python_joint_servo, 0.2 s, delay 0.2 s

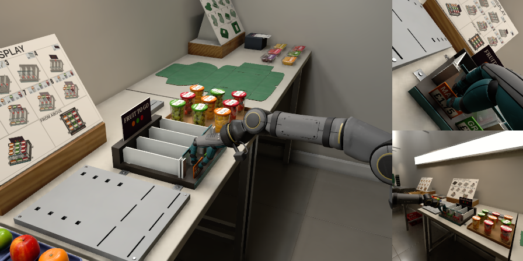R joints 21 18 7 82 24 31 -37, 622 -98 850, 28 -4 -96, 95 11 28, 0, tips 12 33 105, 18 47 105, 4 46 106. Torso joints 259. Base. Camera 263 727 1401, 36 -82 -45, -91 -41 2
arm.servo_j([0.365, 0.313, 0.118, 1.422, 0.412, 0.544, -0.653])
arm.gripper.move(0.000)
arm.move_thumb(0.012, 0.033, 0.105)
arm.move_index(0.018, 0.047, 0.105)
arm.move_middle(0.004, 0.046, 0.106)
torso.move(0.259)
base.move(0.000, 0.000, 0.000)

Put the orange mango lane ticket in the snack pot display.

arm.servo_j([0.482, 0.259, 0.232, 1.561, 0.631, 0.386, -0.886])
arm.gripper.move(0.006)
arm.move_thumb(0.012, 0.031, 0.105)
arm.move_index(0.018, 0.050, 0.105)
arm.move_middle(0.004, 0.049, 0.106)
